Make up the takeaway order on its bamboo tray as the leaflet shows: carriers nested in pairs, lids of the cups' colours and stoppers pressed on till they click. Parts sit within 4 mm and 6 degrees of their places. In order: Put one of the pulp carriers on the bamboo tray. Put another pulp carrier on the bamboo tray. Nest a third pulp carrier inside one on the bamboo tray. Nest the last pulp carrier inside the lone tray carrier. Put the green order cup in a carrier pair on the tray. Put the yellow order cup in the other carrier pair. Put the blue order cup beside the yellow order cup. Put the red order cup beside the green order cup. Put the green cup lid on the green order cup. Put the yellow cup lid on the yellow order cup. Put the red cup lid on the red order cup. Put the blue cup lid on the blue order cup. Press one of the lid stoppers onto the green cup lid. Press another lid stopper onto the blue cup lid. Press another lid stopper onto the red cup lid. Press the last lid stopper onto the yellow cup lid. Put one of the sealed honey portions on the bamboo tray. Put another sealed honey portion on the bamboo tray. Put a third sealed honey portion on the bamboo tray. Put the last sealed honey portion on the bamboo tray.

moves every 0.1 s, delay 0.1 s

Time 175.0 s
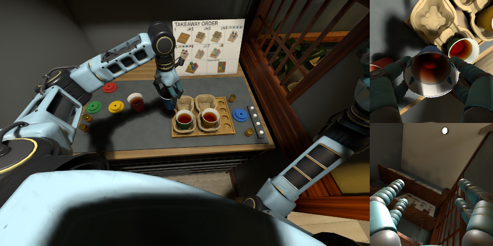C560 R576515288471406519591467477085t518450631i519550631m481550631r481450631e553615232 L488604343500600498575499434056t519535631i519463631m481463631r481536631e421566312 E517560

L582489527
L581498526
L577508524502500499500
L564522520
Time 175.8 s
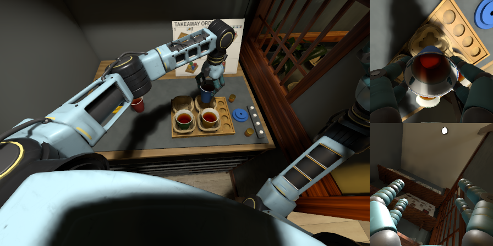C560 R576515287471406519591467477085t518450631i519550631m481550631r481450631e553615232 L526612355499600498576499434056t519535631i519463631m481463631r481536631e462562314 E517560

hold
hold
hold
hold
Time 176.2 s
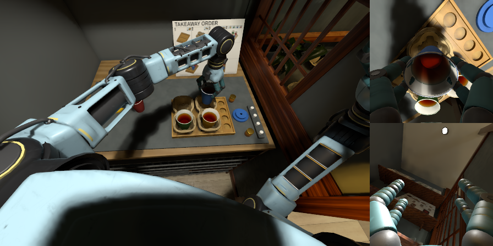C560 R576515287471406519591467477085t518450631i519550631m481550631r481450631e553615232 L527614356500600500575500434056t519535631i519463631m481463631r481536631e463563314 E517560

hold
hold
hold
L498499499
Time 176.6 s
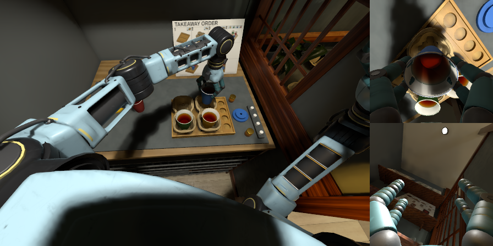C560 R576515287471406519591467477085t518450631i519550631m481550631r481450631e553615232 L527615356500600500575500434056t519535631i519463631m481463631r481536631e462563314 E517560

L497499499
hold
L497499499
hold
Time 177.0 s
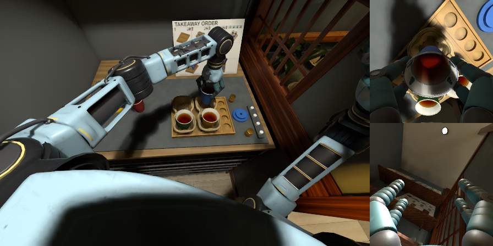C560 R576515287471406519591467477085t518450631i519550631m481550631r481450631e553615232 L526615356500600500575500434056t519535631i519463631m481463631r481536631e462563314 E517560

hold
L499499499
hold
L500501499
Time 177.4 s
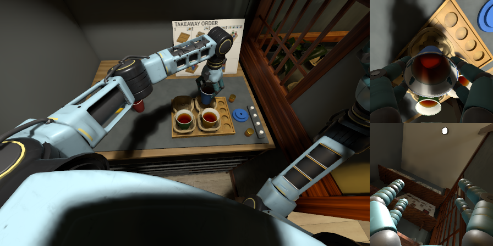C560 R576515287471406519591467477085t518450631i519550631m481550631r481450631e553615232 L526615356500600500575500434056t519535631i519463631m481463631r481536631e462563314 E517560

L500507499
L500516499
L499527499
L499533499
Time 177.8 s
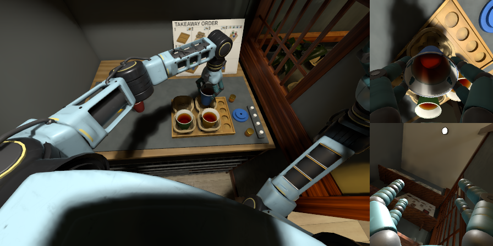C560 R576515287471406519591467477085t518450631i519550631m481550631r481450631e553615232 L526619356500600500576500434056t519535631i519463631m481463631r481536631e463565313 E517560

L499531499
L499524499501499500500
L499516499
L499510499
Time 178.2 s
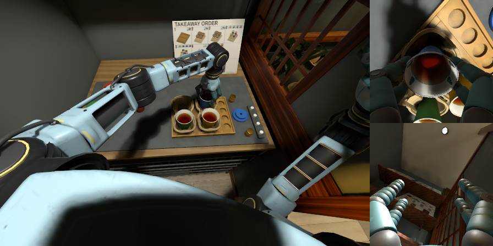C560 R576515287471406519591467477085t518450631i519550631m481550631r481450631e553615232 L526628356500600500576500435056t519535631i519463631m481463631r481536631e464569312 E517560

hold
L499502499t500493499i501510499m501511499r501491499
Lt500499500i500502500m500502500r500498500
Lt500502500i500498500m500498500r500502500
